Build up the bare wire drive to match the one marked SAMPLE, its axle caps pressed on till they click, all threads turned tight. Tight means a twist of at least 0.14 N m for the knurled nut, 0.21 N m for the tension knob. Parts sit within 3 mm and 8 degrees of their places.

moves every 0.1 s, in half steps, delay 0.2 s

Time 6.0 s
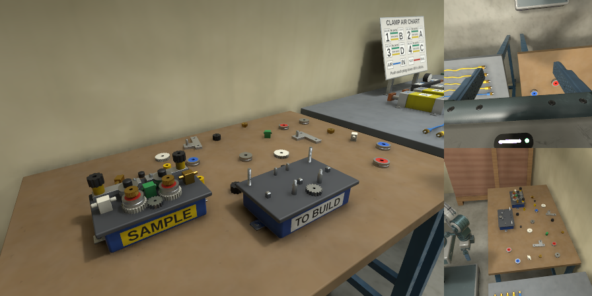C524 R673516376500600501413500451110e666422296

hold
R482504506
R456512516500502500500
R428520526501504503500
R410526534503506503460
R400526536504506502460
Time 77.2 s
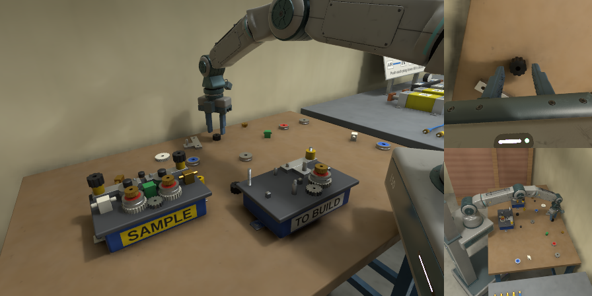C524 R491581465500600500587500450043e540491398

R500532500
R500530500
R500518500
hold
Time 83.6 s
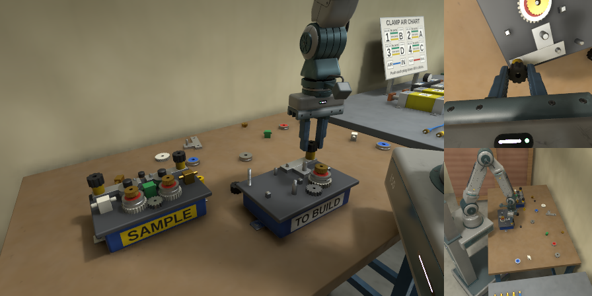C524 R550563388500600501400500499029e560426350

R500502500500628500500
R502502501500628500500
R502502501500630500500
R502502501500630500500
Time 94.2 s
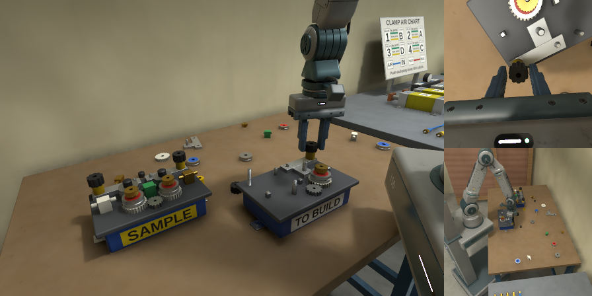C524 R551564388500600501405500468035e563426352

R500498500500374500500
R500500500500374500500
R500500500500374500500
R500500500500374500500
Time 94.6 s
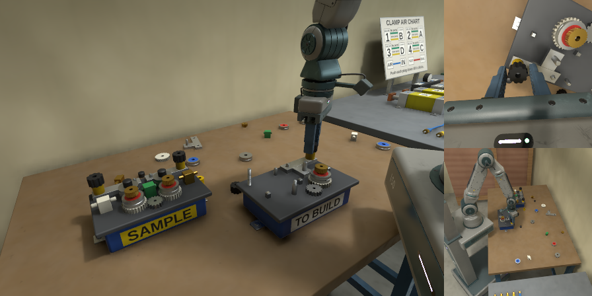C524 R550564388500600501465501406035e568425356

R500500500500374500500
R500500500500374500500
R500500500500374500500
R500500500500374500500
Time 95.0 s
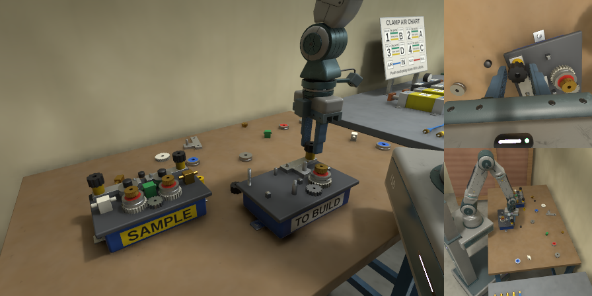C524 R550564388500600500551501414035e574425359

R500500500500374500500
R500500500500374500500
R500500500500374500500
R500500500500374500500e528506516
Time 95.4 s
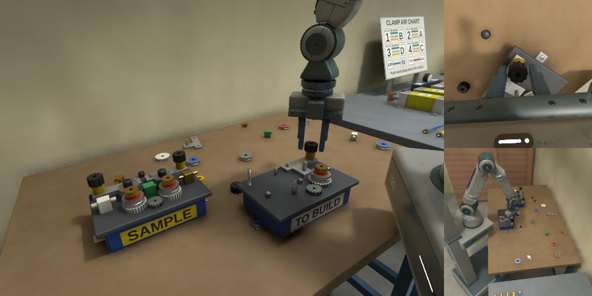C524 R550564388500600500599500486035e580426363

R500500500499382502500
R500500500499422502500
R500500500500468500465
hold
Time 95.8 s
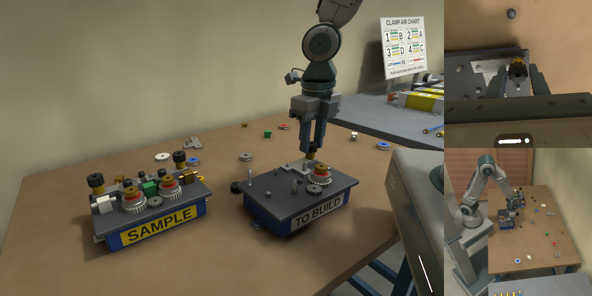C524 R550564388499600500576500565035e586427367

hold
hold
hold
hold
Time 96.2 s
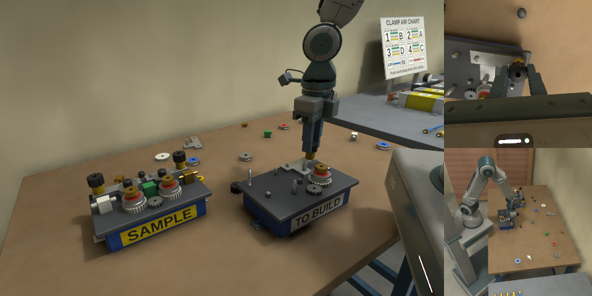C524 R550564388500600500572500569029e586427367

R500500500500550500500
R500500500500600500500
R500500500500626500500
R500500500500626500500
R500500500500626500500
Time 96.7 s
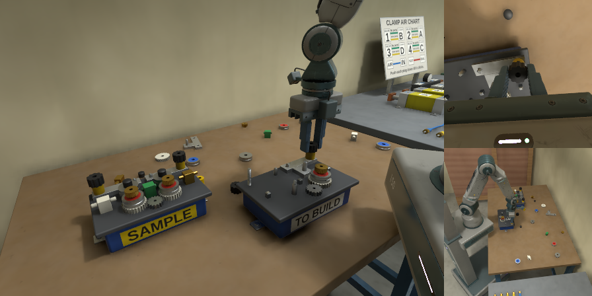C524 R550564388500600500598500521029e582426364

R500500500500626500500
R501500498500626500500
R501500498500626500500
R501500498500626500500
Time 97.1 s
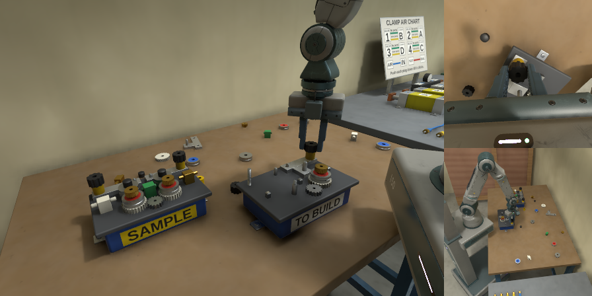C524 R550564388500600500578501437029e576426360

R501500498500626500500
R501500498500626500500
R501500498500626500500
R501500498500626500500
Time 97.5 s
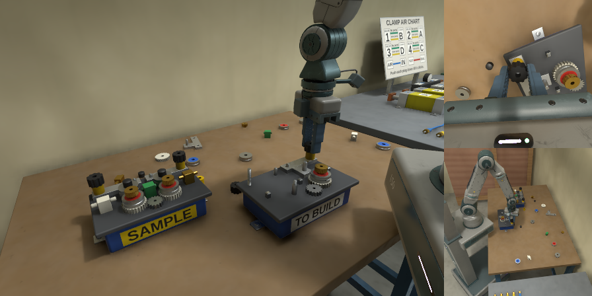C524 R550564388500600501500501400029e570425357

R501500498500626500500e465502479
R501500498500626500500
R501500498500626500500
R501500498500626500500
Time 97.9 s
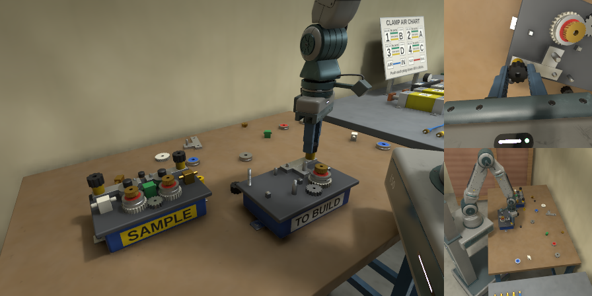C524 R550564388500600501422500437029e564426353

R501500498500626500500
R501500498500626500500
R501500498500626500500
R501500498500626500500
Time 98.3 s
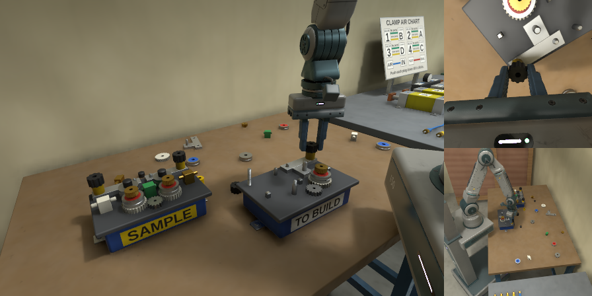C524 R550564388500600501405500531029e558427349

R501500498500626500500
R501500498500626500500
R501500498500626500500
R503500499500626500500
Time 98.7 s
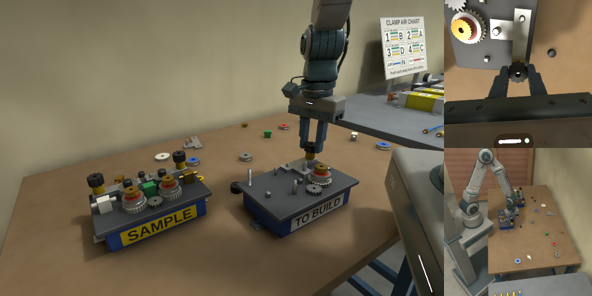C524 R550564388500600501454499589029e551429344

R503500499500626500500
R503500499500626500500e450524470
R501500498500620500500
R500500500500578500500
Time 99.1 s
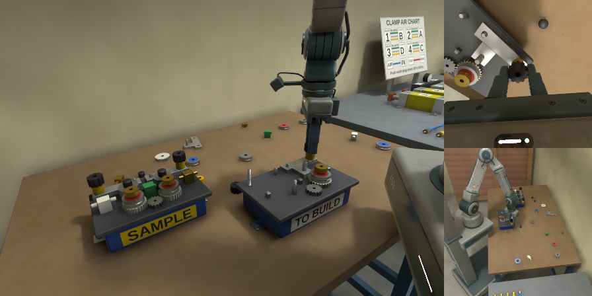C524 R551564388500600500539500592030e542432339

R500502500500532500500
hold
hold
R500502500500536500500
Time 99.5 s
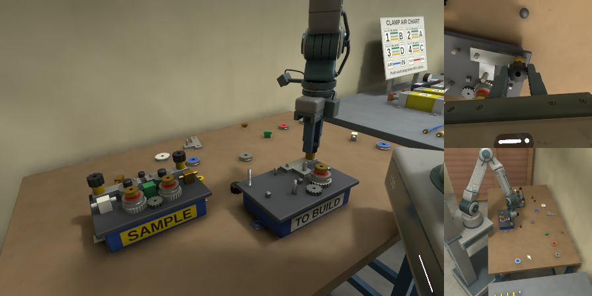C524 R551564388500600501568499573028e538434337

R500502500500566500500
R500502500500556500500
R500500500498524499500
hold
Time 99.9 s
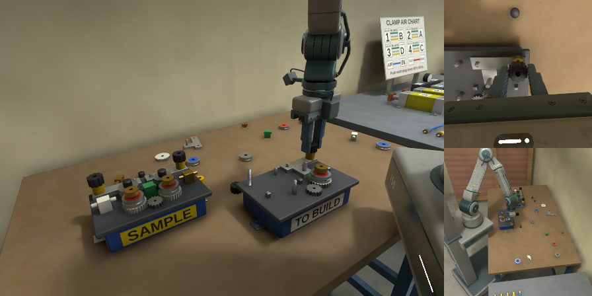C524 R551564388500600501587499550030e535436335

hold
R502500501500500500510
R502500501500500500506
hold
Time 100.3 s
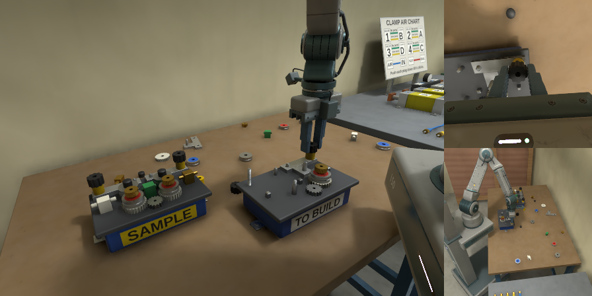C524 R551564388500600501588499548036e534437335

hold
hold
hold
R500500500500500500465
hold
